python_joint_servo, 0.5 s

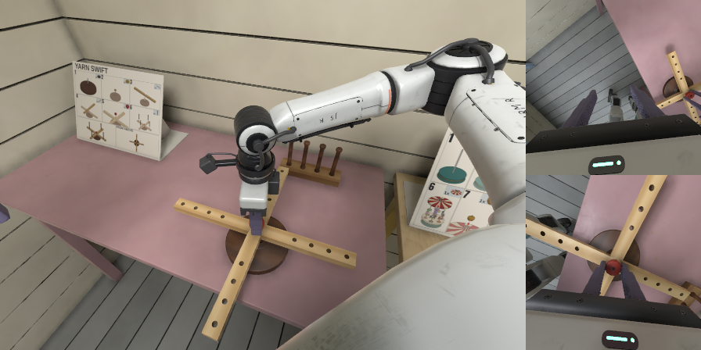R joints 95 44 -106 114 -92 77 -167, 405 -176 923, 0 0 -100, 84 -55 0, 36. L joints 111 45 -88 97 107 -105 72, 450 220 1140, 0 0 -100, 29 -96 0, 80. Torso joints 409. Base. Head -30 45. Camera 141 -40 1380, 61 -35 -71, -50 -87 0
right.servo_j([1.666, 0.773, -1.855, 1.997, -1.600, 1.342, -2.915])
right.gripper.move(0.036)
left.servo_j([1.936, 0.778, -1.535, 1.692, 1.875, -1.828, 1.257])
left.gripper.move(0.080)
torso.move(0.409)
base.move(0.000, 0.000, 0.000)
head.move(-0.519, 0.786)

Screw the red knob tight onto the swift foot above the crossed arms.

right.servo_j([1.662, 0.772, -1.849, 1.997, -1.602, 1.348, -2.410])
right.gripper.move(0.026)
left.servo_j([1.937, 0.778, -1.535, 1.691, 1.876, -1.829, 1.256])
base.move(0.000, 0.000, -0.001)
head.move(-0.517, 0.786)
